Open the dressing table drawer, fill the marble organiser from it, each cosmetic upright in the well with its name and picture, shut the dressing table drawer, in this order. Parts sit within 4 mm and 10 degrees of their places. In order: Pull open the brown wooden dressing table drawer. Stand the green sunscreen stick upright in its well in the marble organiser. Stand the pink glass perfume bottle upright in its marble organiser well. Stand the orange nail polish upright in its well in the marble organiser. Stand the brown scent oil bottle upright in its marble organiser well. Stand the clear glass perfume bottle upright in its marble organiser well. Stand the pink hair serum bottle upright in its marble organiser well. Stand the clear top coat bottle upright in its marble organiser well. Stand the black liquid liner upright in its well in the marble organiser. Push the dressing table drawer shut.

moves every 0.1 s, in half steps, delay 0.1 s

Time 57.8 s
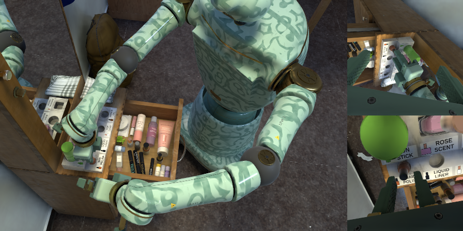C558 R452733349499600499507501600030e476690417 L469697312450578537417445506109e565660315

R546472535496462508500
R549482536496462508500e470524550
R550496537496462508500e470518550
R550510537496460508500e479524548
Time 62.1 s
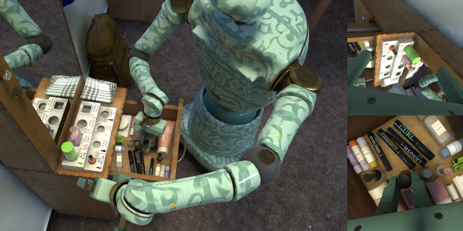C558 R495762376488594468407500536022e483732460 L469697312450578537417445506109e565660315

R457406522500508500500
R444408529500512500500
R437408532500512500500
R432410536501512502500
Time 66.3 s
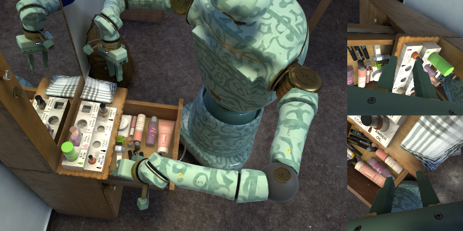C558 R466724428509595470432528568037e465700508 L478725333447582523416445503027e577667308

R510488577500508473500e548462574 L523560548494494499500
R500492567499508476500e549502549 L519556543494494499500
R478496554500506483500e532512526 L520566547493494500500
R457496537500504490500e510502507 L520576555490492500500
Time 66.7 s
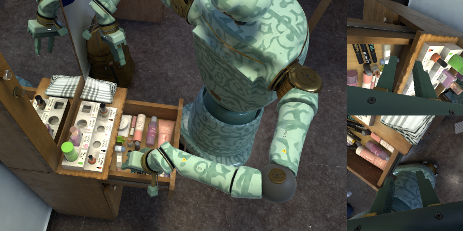C558 R468722443524592468443540572037e476691526 L483738343446583517416445501027e577670308

R461498519 L509590553489488498500
R483500508502500499500 L491596544487486500500
L471596531486486501500
L457590519488488501500
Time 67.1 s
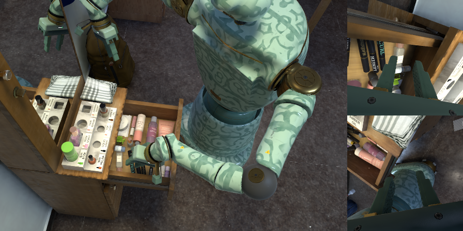C558 R462722447527591468445541573037e477692527 L483757353446584506416446499027e570680312

L457572509491492502500
L466552501
L480528497497498500500
hold
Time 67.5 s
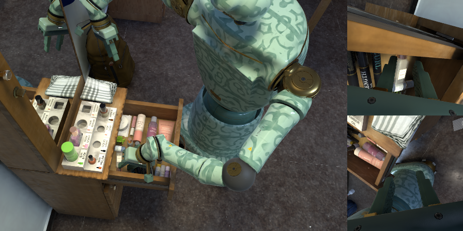C558 R462722447527591468445541573037e477691527 L475771355445584499416445498027e561692321

hold
hold
hold
L495512496498494501500
L491526492498490501500
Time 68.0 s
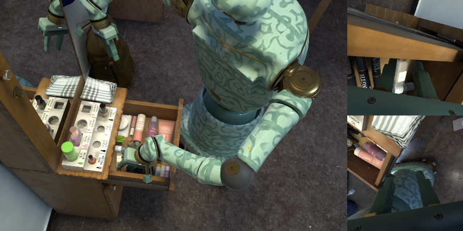C558 R462722447527591468445541573037e477691527 L475772355446584499416446498027e561693322

L488534494
R500498500 L485530496500496500500
L484524499
L487518500
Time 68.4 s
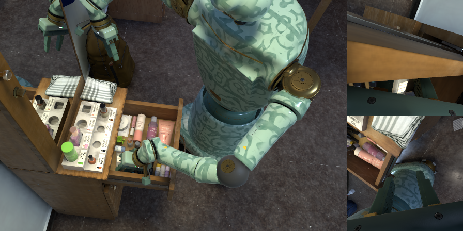C558 R462722447527591468445541573037e477691527 L472778354446584496416445494027e559698326

L494510499
L503504500
hold
hold
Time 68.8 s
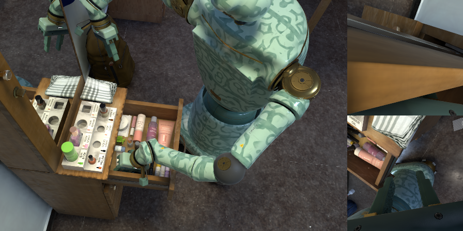C558 R462722447527591468445541573037e477691527 L471781354445584495417445494027e557699328

hold
L503502500500500500487
hold
hold
hold
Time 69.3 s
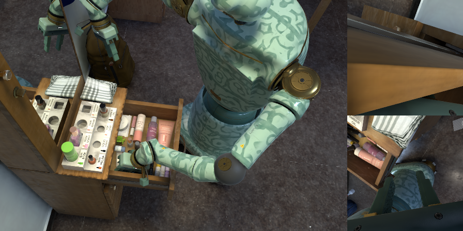C558 R462722447527591468445541573037e477691527 L471781354445583496417445493022e558699328

hold
hold
L503478500
L504454499
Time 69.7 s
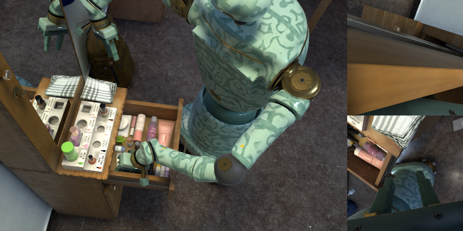C558 R462722447527591468445541573037e477691527 L471781354445584496417445493022e558699328

L512428499
L524418499
L532412499
L536414498498502501500
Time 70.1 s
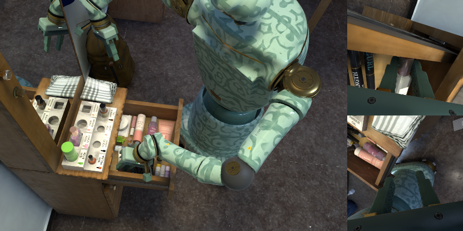C558 R462722446527591468445541573037e477691527 L474766353445584495417445494022e560692322

L538424501492510509500e534454462
L538436504485518516500
L530450507481522521500
L517458510478524524500
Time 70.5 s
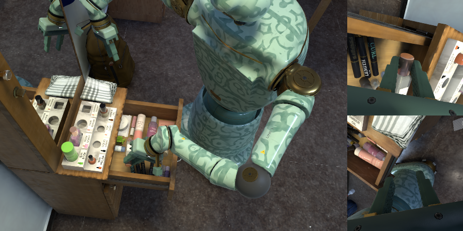C558 R462722447527591468445541573037e477691527 L482752353439579494421439505022e568684314

L501462514477524522500
L486462518478524521500
L474460519479524523500
L467460522478524524500
